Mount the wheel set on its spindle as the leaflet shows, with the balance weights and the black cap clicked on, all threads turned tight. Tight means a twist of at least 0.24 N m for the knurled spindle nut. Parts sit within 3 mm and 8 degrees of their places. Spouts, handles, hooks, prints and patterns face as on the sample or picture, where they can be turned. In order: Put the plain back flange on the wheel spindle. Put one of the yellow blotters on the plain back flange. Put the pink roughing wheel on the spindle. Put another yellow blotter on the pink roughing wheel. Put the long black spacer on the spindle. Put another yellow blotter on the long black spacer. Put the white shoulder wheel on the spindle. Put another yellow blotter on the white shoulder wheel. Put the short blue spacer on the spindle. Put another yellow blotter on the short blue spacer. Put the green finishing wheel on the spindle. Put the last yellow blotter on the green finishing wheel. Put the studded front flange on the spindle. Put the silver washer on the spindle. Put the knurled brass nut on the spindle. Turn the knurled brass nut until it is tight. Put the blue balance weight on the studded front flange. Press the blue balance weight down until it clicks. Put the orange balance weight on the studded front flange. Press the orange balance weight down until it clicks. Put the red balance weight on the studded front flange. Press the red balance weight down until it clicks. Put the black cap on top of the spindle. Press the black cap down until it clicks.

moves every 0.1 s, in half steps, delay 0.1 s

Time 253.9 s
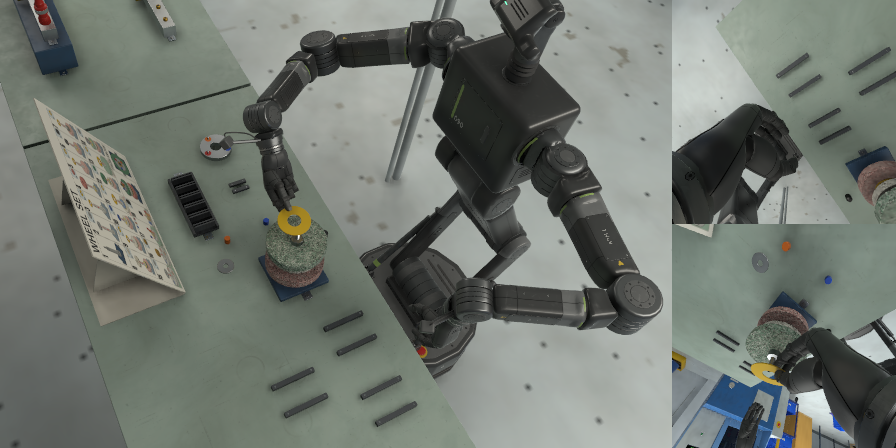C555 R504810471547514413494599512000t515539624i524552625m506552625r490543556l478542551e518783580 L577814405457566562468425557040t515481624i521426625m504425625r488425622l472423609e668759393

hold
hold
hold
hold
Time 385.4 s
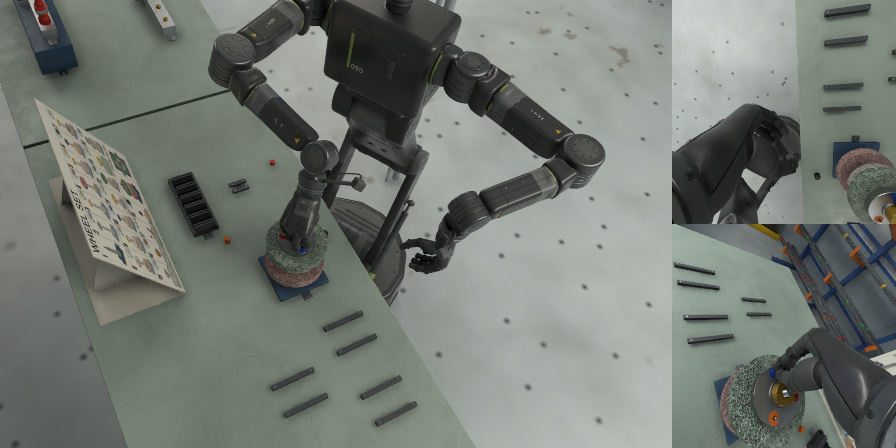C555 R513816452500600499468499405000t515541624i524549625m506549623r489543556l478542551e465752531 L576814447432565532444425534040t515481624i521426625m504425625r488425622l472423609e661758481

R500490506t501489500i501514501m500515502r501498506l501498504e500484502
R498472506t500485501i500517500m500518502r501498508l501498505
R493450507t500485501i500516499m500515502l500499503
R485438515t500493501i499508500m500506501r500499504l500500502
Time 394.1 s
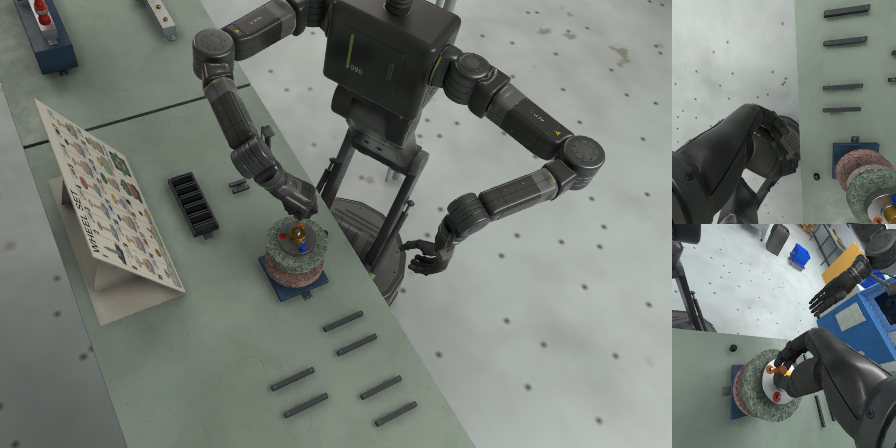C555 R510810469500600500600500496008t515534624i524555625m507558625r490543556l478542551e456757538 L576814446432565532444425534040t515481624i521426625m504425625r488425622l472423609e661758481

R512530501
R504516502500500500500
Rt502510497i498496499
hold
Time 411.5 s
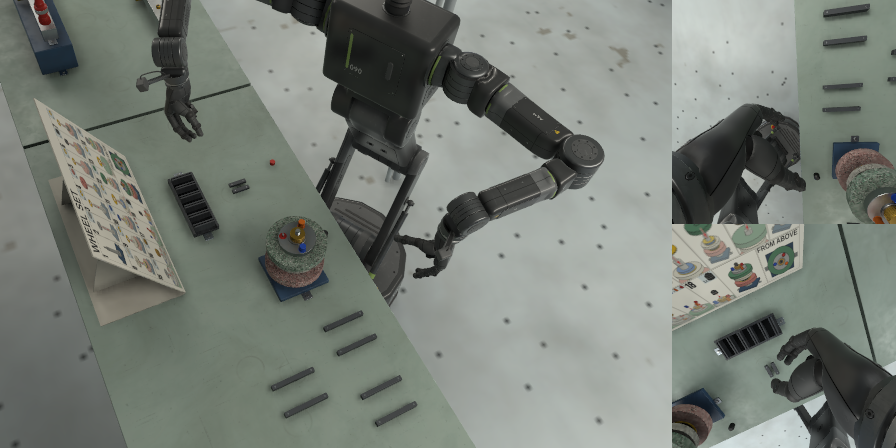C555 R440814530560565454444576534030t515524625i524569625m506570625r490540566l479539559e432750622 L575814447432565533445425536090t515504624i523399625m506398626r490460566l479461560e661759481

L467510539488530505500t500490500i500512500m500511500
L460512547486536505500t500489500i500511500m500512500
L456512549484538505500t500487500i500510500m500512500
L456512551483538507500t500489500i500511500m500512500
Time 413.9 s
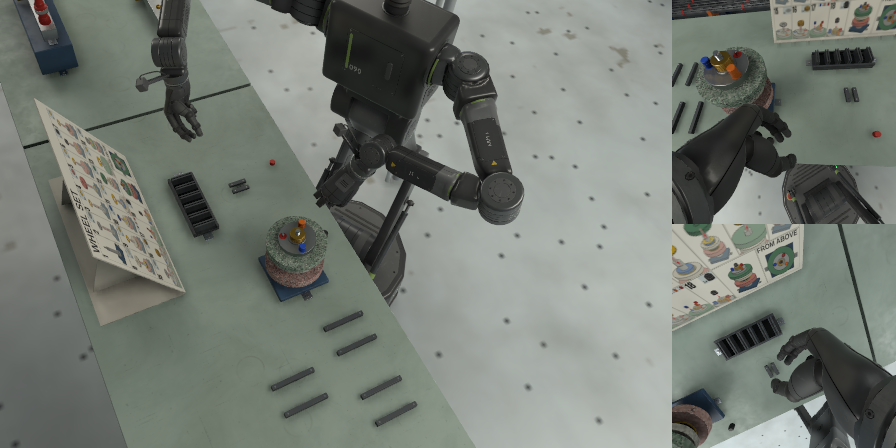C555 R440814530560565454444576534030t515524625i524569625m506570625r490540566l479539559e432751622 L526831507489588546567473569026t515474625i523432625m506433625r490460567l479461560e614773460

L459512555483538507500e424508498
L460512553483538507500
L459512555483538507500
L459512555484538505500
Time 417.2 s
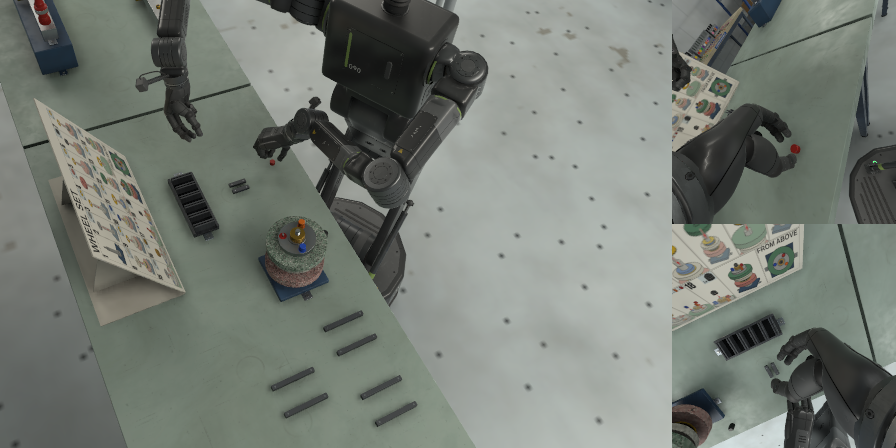C555 R440814530560565454444576534030t515524625i524569625m506570625r490540566l479539559e432750621 L491855550500600500596500471026t515474625i523432625m506433625r490460567l479461560e560789479

L502524500
L502520500
L502512500
hold
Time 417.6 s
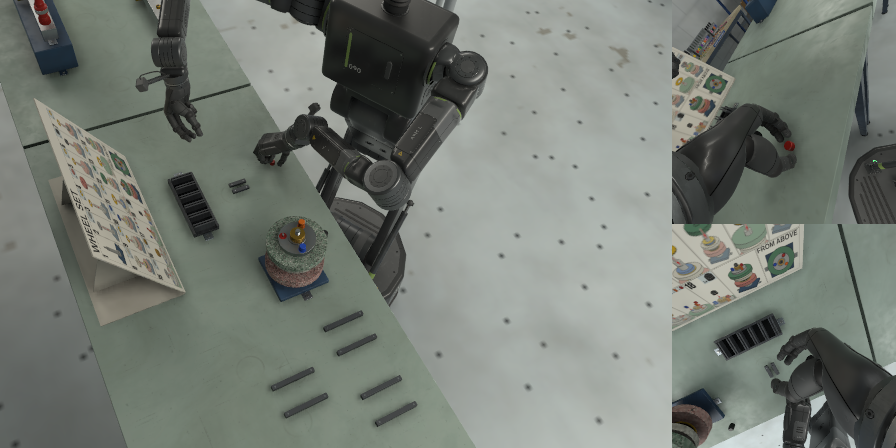C555 R440814530560565454444576534030t515524625i524569625m506570625r490540566l479539559e432750621 L491860550500600500596500471026t515474625i523432625m506433625r490460567l479461560e561792481

hold
L502500500t500496500i500503500m500502500
Lt500494500i500505500m500505500
Li500505500
L502500500t501494500i500506500m500505500
Lt501494500i500505500m500505500
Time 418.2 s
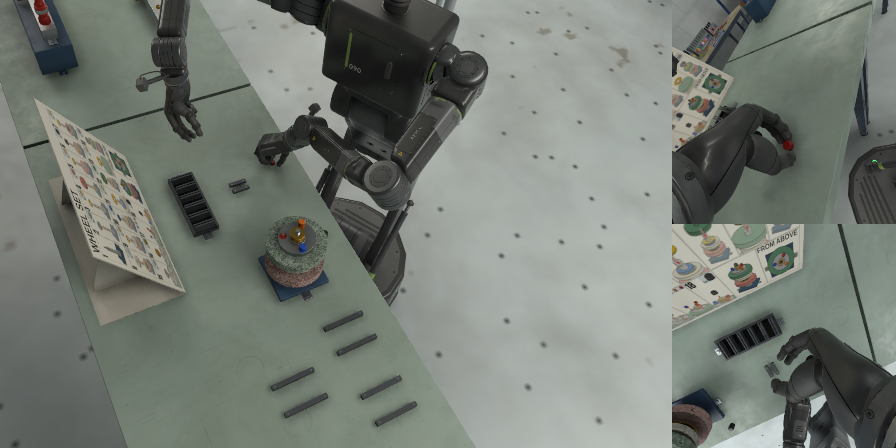C555 R440814530560565454444576534030t515524625i524569625m506570625r490540566l479539559e432750621 L491860550500600500596500471018t514470625i523437626m506437625r490460567l479461560e561792481

Lt500494500i500506500m500505500
Lt500493499i500506500m500505500
Lt500497499i500506500m500505500
Lt501493498i500502499m500501499r500500499l500500499
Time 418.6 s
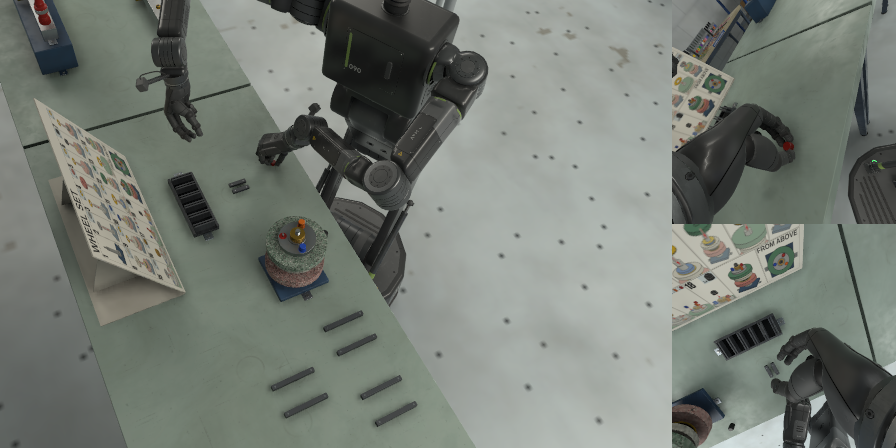C555 R440814530560565454444576534030t515524625i524569625m506570625r490540566l479539559e432750621 L491859550500600500596500471009t515467625i524443626m506442626r490460567l479461560e561792481

Lt501489497i499503498m500502498r500500497l500499498
Lt502485495i499504497m500504497l501500497
Li499505498r500500497l501499497
Lt501488496i499506497m500506497r500500497
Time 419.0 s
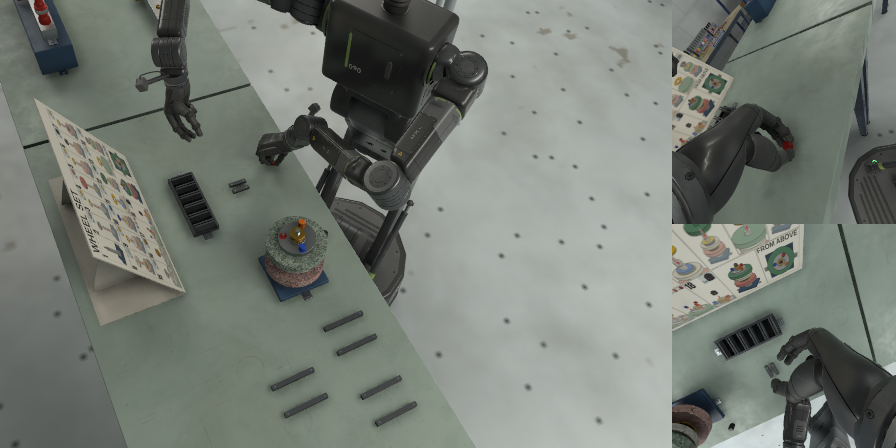C555 R440814530560565453444576534030t515524625i524569625m506570625r490540566l479539559e432750621 L491860550500600500596500471006t515464624i524443625m506442625r490460564l479461557e561792481

Lt501489497i498507498r500500497l501500498
Lr500500497l500500498
hold
Lr500500497l500500498
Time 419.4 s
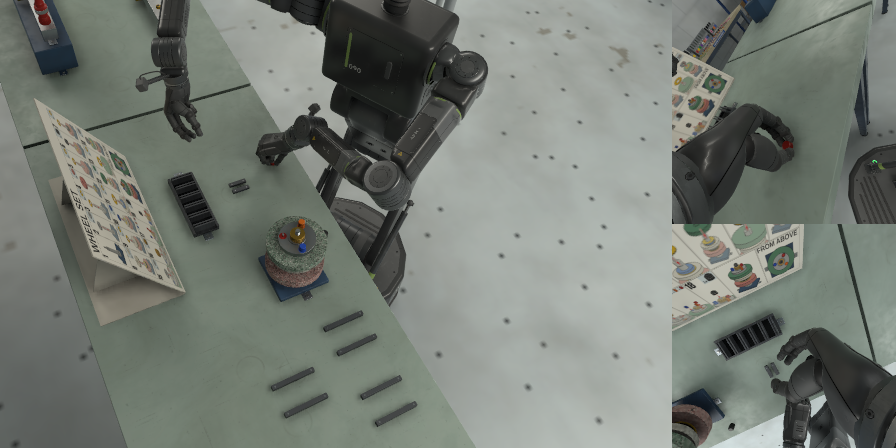C555 R440814530560565453444576534030t515524625i524569625m506570625r490540566l479539559e432750621 L491860550500600500596500471006t515464624i524443626m506442625r490460560l479460555e561792481

hold
L502488500r500499498l500499498
L502466500
L503440490500502500500
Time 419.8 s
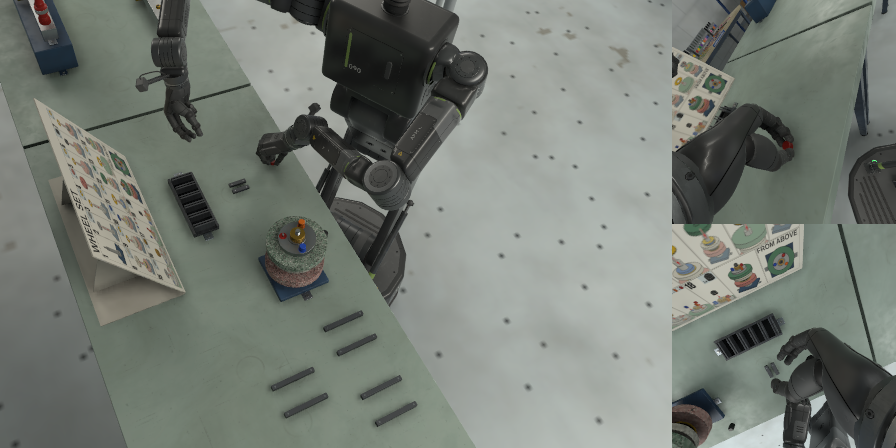C555 R440814530560565454444576534030t515524625i524569625m506570625r490540566l479539559e432750621 L491857550500600500596500471006t515465625i524444626m506442625r491459558l479459552e561790480

L504426474500506500500r499499499l500499499e498436470
L508426449500512500500
L511436421500522498500
L515442397500526498500r500499499
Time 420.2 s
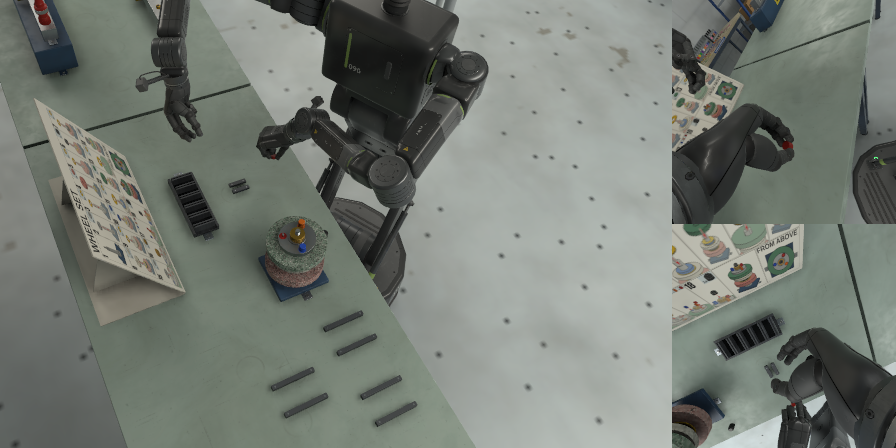C555 R440814530560565453444576534030t515524625i524569625m506570625r490540566l479539559e432750621 L492844541500600499593499464006t515465625i524444626m506442625r490458557l478458551e564776472

L515446389500528500500
L515446389500528500500
L513446391500530500500
L511444391500530500500
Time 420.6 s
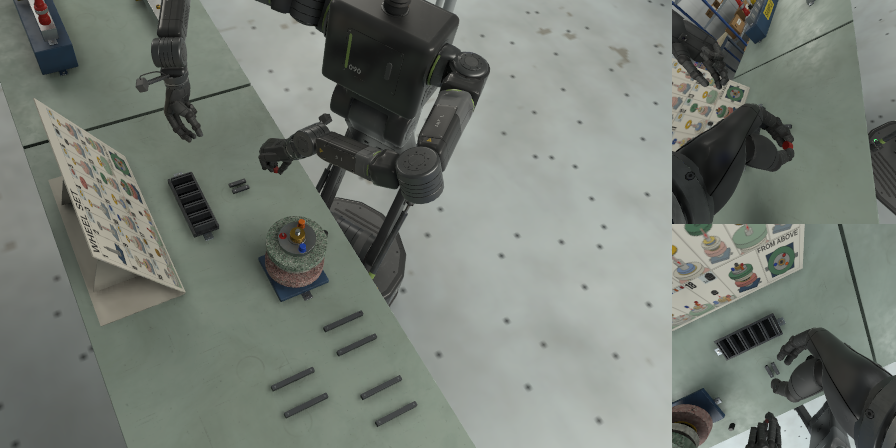C555 R440814530560565454444576534030t515524625i524569625m506570625r490540566l479539559e432750621 L495834519500600499584499446006t515465625i524444626m506442625r490458556l478458551e575757464

L513446395502530500500
L517444393502530500500
L519446395502530500500
L517446393500530500500
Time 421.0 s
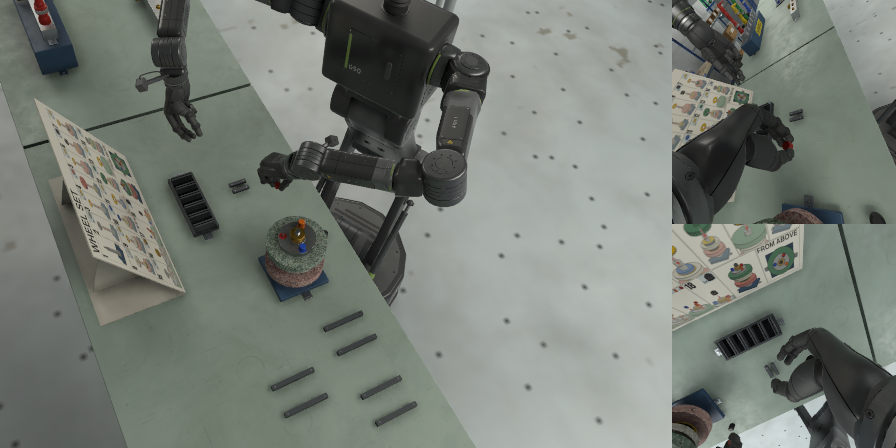C555 R440814530560565454444576534030t515524625i524569625m506570625r490540566l479539559e432750621 L497823497500600500573500431006t515465625i524444626m506442625r490458556l478458551e587758460

L515446393500530500500
L515446393498530500500e498494500
Re500496498 L515446391498530500500e484486503
L514458399498528500500e475490506
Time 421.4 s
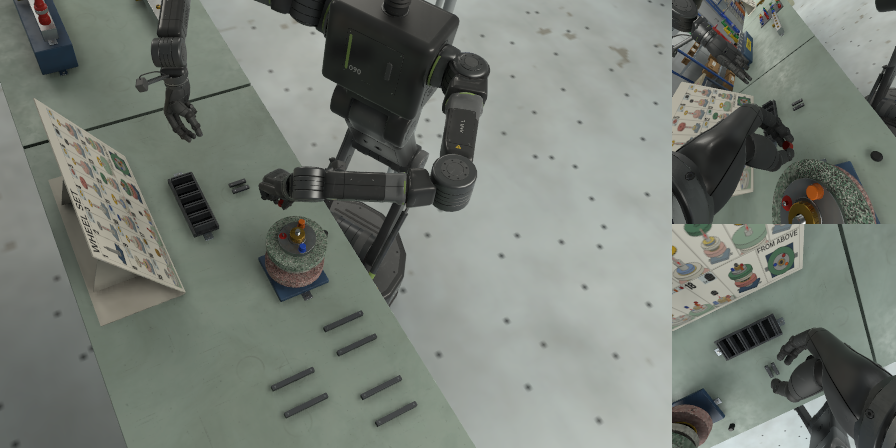C555 R440815530560565454444576534030t515524625i524569625m506570625r490540566l479539559e432751622 L500813476500600500557500418006t515465625i524444626m506442625r490458556l478458551e588758460

L512480409500524500500e469502510
L512512429500516498500e471512510
Re500506500 L508530456e477516506
L505530482498502500500
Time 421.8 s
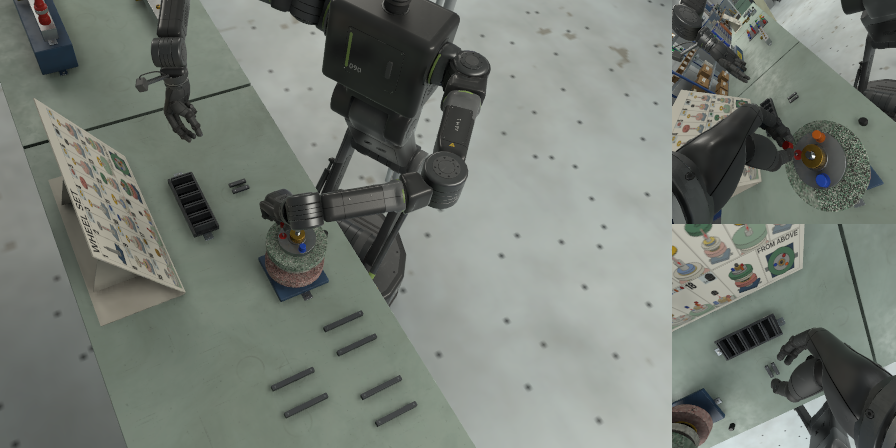C555 R440815530560565454444576534030t515524625i524569625m506570625r490540566l479539559e432749621 L501813461500600501547501412006t515465625i524444626m506442625r490458556l478458551e582760462

hold
L502500500t503488496r500499500
hold
hold
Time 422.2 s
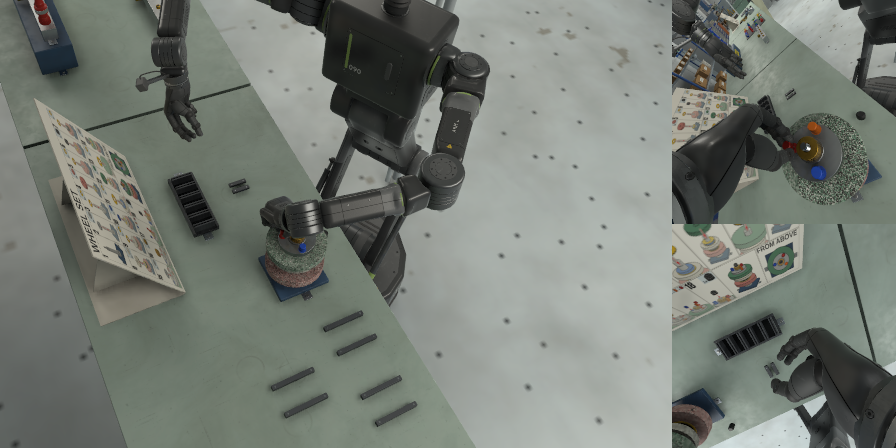C555 R440814530560565453444576534030t515524625i524569625m506570625r490540566l479539559e432750622 L501815461499600500547500412006t516464624i524443626m506442625r490457556l478458551e582761462

hold
hold
L504498502
L504500502498500502500
L504500502498500504500
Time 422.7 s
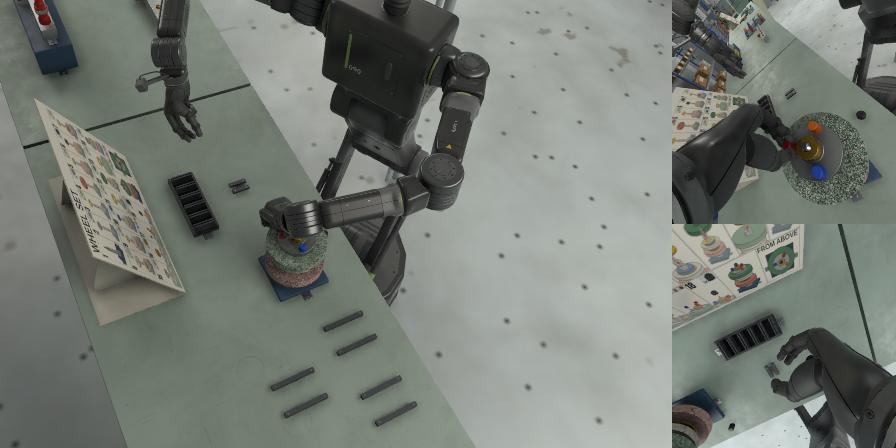C555 R440815530560565454444576534030t515524625i524569625m506570625r490540566l479539559e432750622 L501815461500600500547500412006t516464624i524443626m506442625r490457556l478458551e582761462

L504502502t501489496
L504502502500500504500
L502506500
L502506500
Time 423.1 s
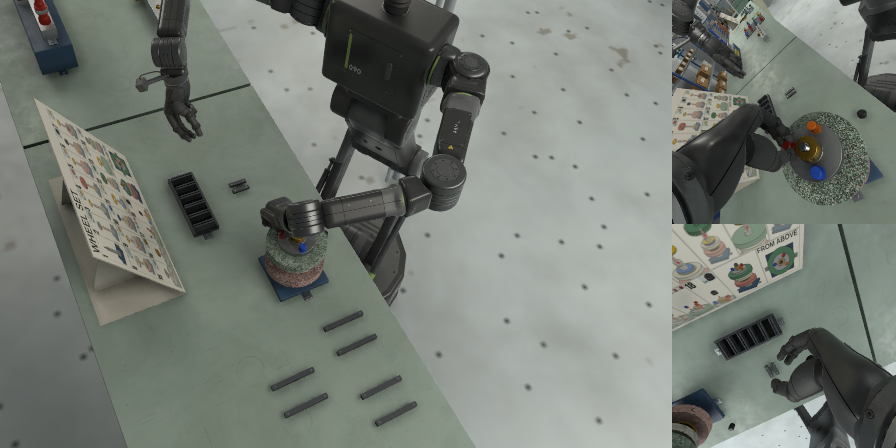C555 R440814530560565454444576534030t515524625i524569625m506570625r490540566l479539559e432750622 L501816461497600499547500412006t516464624i524443626m506442625r490457556l478458551e584762461

L502508502
L504508502
L504508500
L504504500
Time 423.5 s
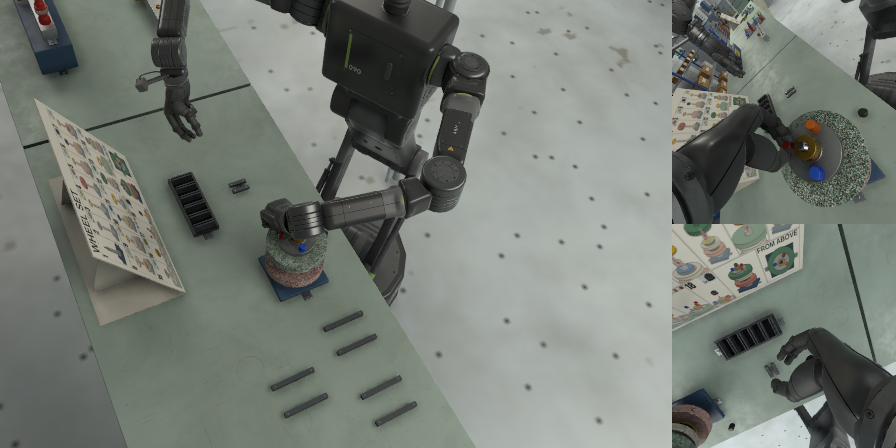C555 R440814530560565454444576534030t515524625i524569625m506570625r490540566l479539559e432750622 L501818461497600499547500412006t516464624i524443626m506442625r490457556l478458551e584763461

hold
hold
hold
Lt500494499i499504499m500503499
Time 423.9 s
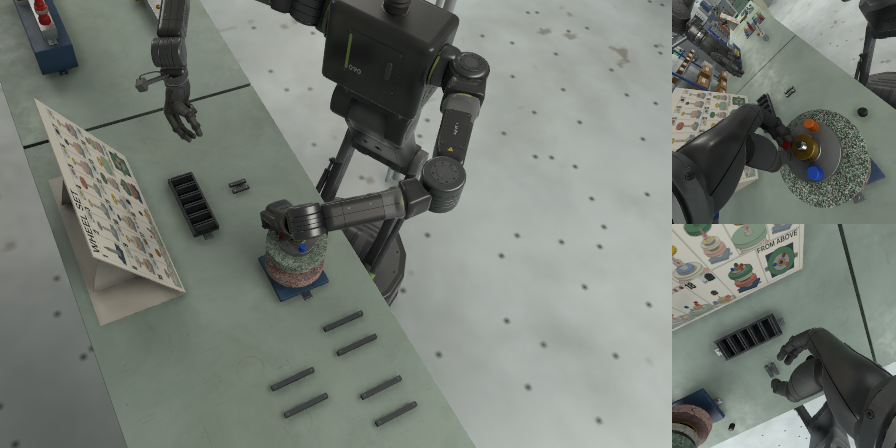C555 R440814530560565454444576534030t515524625i524569625m506570625r490540566l479539559e432750622 L501819461497600499547500412006t516464624i524443626m506442625r490457556l478458551e584763461

Lt500499500i500501500m500501500
Lt500501500i500499500m500499500
Lt500501500i500498500m500498500
Lt500502500i500497500m500497500
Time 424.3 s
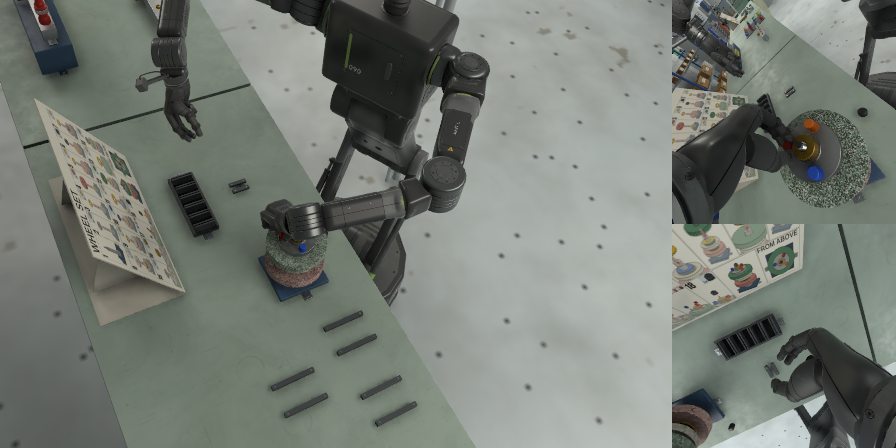C555 R440814530560565454444576534030t515524625i524569625m506570625r490540566l479539559e432750622 L501819461497600499547500412010t515467625i524442626m506441625r490457556l478458551e584763461

Li500497500m500497500
Lt500505500i500492500m500494500r500501502l501502502
Li500491499m500496500r500503504l501502503
Lr500502506l500502505
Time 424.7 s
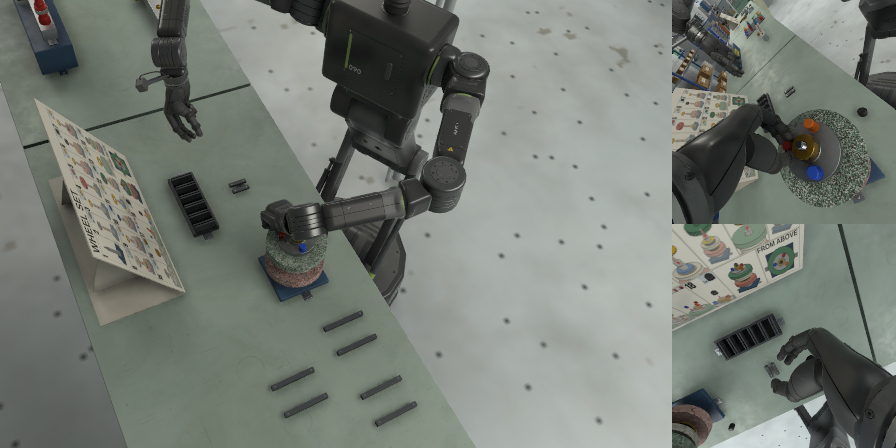C555 R440814530560565454444576534030t515524625i524569625m506570625r490540566l479539559e432750622 L501819461497600499547500412020t515471625i524435626m506435625r490459558l479460553e584763461

Li500498500r500501503l500501504
L502494500i500502500r500500502
L502488500r500500502l501500502
L502480500i500502500
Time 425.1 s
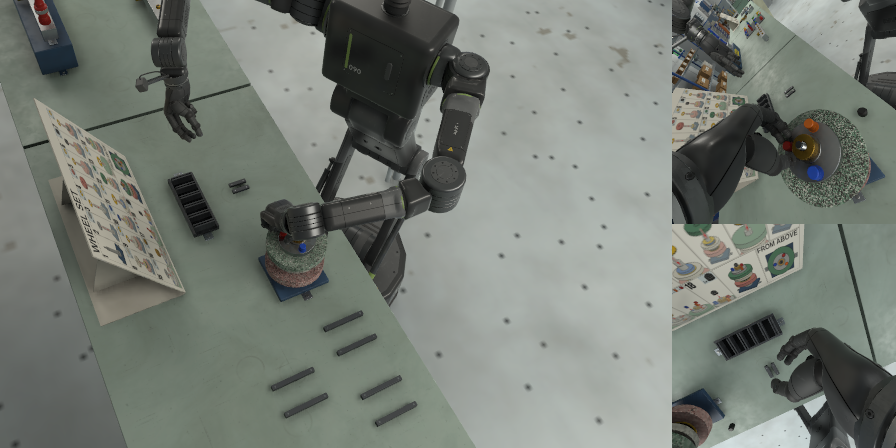C555 R440815530560565454444576534030t515524625i524569625m506570625r490540566l479539559e432750622 L501818461497600499547500412022t515472625i524434625m506435625r490460562l479461557e584763461

L504476502500498500500r500500502l500500502
L504478500500488498500r500500502
L504486500502472496500r500500502
L502492500502462496500e529488494
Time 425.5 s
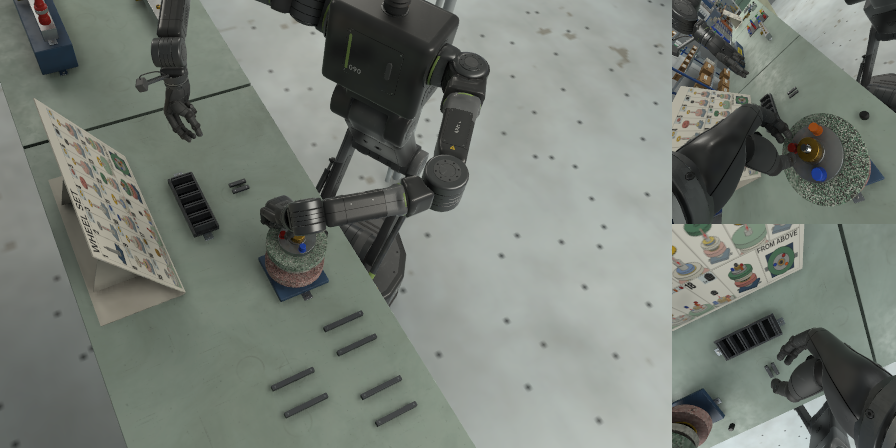C555 R440815530560565454444576534030t515524625i524569625m506570625r490540566l479539559e432750622 L501814461499600499554500416022t515472625i524435625m506435625r490460565l478461559e586761461

Re500500498 L504496500502462498500e531484494
L502494500502474498500
hold
hold
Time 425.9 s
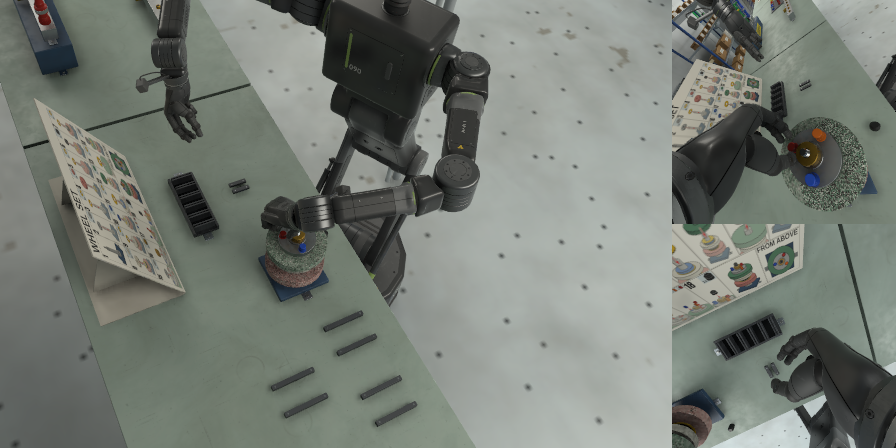C555 R440815530560565454444576534030t515524625i524569625m506570625r490540566l479539559e432750622 L501814461501600500569500428022t515472625i524435625m506435625r490460566l478461559e590759460

hold
hold
Lt500496500i500502500m500502500
Lt500494500i500505500m500504500
Lt500494500m500504500
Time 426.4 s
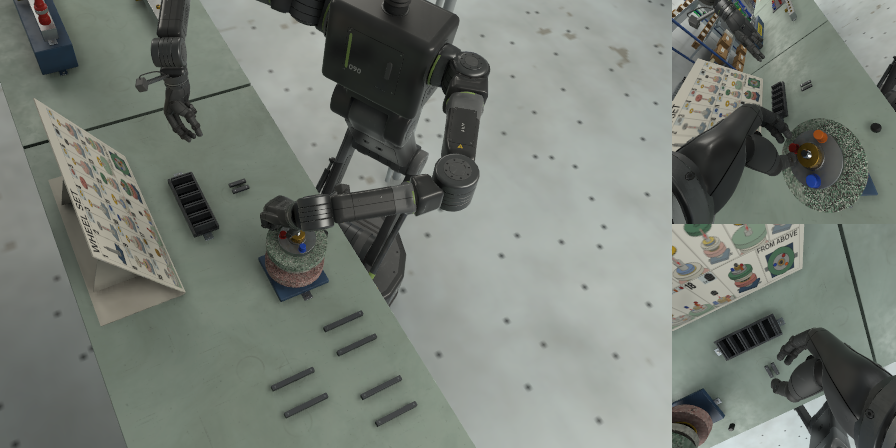C555 R440814530560565454444576534030t515524625i524569625m506570625r490540566l479539559e432750622 L501814461500600500569500428019t515470625i524436625m506436625r490460566l478461559e589759460

Lt500494500i500505500m500505500
Lt500495500i500505500m500505500
Lt500495500i500505500m500505500
Lt500495500i500505500m500505500
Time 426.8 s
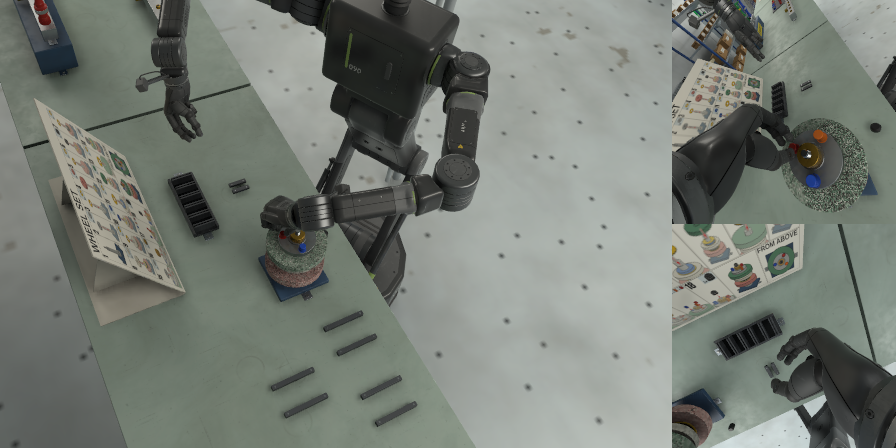C555 R440814530560565454444576534030t515524625i524569625m506570625r490540566l479539559e432750622 L501814461500600500569500428005t515463625i524442625m506442625r490460566l478461559e589759460

Lt500495500i500505500m500505500
Li500505500m500505500
Lt500495498i499502499m500501499
Lt501491497i499504498m500503498r500500498l501500499
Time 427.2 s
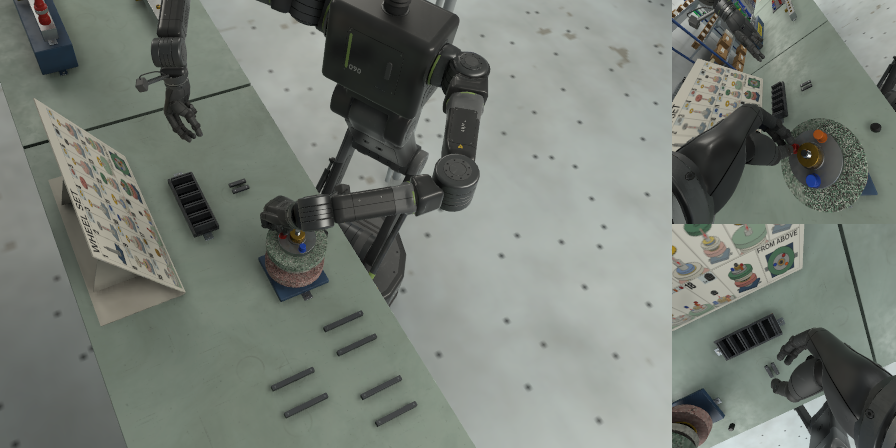C555 R440814530560565454444576534030t515524625i524569625m506570625r490540566l479539559e432750622 L501814461500600500569500428000t515458625i524448626m506448625r490460566l478461559e589759460

Lr500500497l501499497
Lt500495499i500502500m500502500
Lt500496499r500500497l500500498
L504500502i499502499l500500498
